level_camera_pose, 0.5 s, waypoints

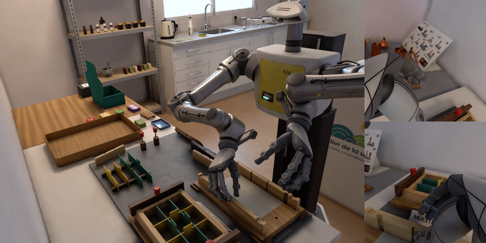R 120 582 664, 22 82 -53, -76 -20 -62, 28, tips 15 29 134, 25 72 135, 7 73 136, -11 73 131. L 202 427 572, -76 59 -27, -33 0 94, 95, tips 10 5 134, 25 -106 136, 6 -107 135, -11 -108 131. Base. Camera 1449, -3 43 90, 100 6 0
R530646416522582447424480438028t500500500i500500500m500500500r500500500 L551607393424559473467500594095t500500500i500500500m500500500r500500500 B500500500

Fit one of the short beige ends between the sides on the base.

R522621426518580443416482449029m500501499r500499500 L541607416429570497496500600057t504481499i500520499m500521500r500521500
